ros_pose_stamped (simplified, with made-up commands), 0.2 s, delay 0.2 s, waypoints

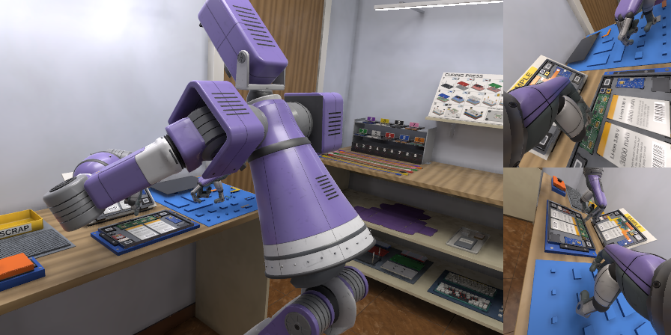R 413 -112 838, -1 6 -100, 57 82 5, 28, tips 16 17 106, 16 77 107, 7 43 74, -10 40 66. L 477 139 852, 0 0 -100, -71 70 0, 0, tips 21 -44 80, 17 -48 125, 7 -43 74, -10 -40 66. Base. Camera -536 728 1316, 64 -72 -25, -74 -67 5
right_pose: {position: {x: 0.4126, y: -0.1124, z: 0.8382}, orientation: {x: -0.296, y: -0.955, z: -0.027, w: 0.011}}
right_gripper: {position: 0.0279}
right_thumb: {thumb_x: 0.0164, thumb_y: 0.0174, thumb_z: 0.1064}
right_index: {index_x: 0.0160, index_y: 0.0771, index_z: 0.1074}
right_middle: {middle_x: 0.0065, middle_y: 0.0434, middle_z: 0.0739}
right_ring: {ring_x: -0.0098, ring_y: 0.0398, ring_z: 0.0662}
left_pose: {position: {x: 0.4765, y: 0.1390, z: 0.8520}, orientation: {x: 0.384, y: -0.923, z: 0.001, w: 0.002}}
left_gripper: {position: 0.0000}
left_thumb: {thumb_x: 0.0209, thumb_y: -0.0440, thumb_z: 0.0803}
left_index: {index_x: 0.0172, index_y: -0.0479, index_z: 0.1246}
left_middle: {middle_x: 0.0066, middle_y: -0.0433, middle_z: 0.0739}
left_ring: {ring_x: -0.0097, ring_y: -0.0399, ring_z: 0.0661}
base: {forward: 0.0000, left: 0.0000, turn_left: 0.000}

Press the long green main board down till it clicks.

right_pose: {position: {x: 0.3950, y: -0.1858, z: 0.8345}, orientation: {x: -0.160, y: -0.987, z: -0.012, w: 0.017}}
right_gripper: {position: 0.0277}
right_thumb: {thumb_x: 0.0163, thumb_y: 0.0169, thumb_z: 0.1061}
right_index: {index_x: 0.0156, index_y: 0.0770, index_z: 0.1074}
right_middle: {middle_x: 0.0065, middle_y: 0.0435, middle_z: 0.0735}
right_ring: {ring_x: -0.0098, ring_y: 0.0398, ring_z: 0.0655}
left_pose: {position: {x: 0.4765, y: 0.1391, z: 0.8518}, orientation: {x: 0.384, y: -0.923, z: 0.001, w: 0.002}}
left_thumb: {thumb_x: 0.0216, thumb_y: -0.0450, thumb_z: 0.0813}
left_index: {index_x: 0.0168, index_y: -0.0474, index_z: 0.1243}
left_middle: {middle_x: 0.0066, middle_y: -0.0433, middle_z: 0.0738}
left_ring: {ring_x: -0.0094, ring_y: -0.0406, ring_z: 0.0663}
base: {forward: 0.0001, left: 0.0005, turn_left: 0.000}
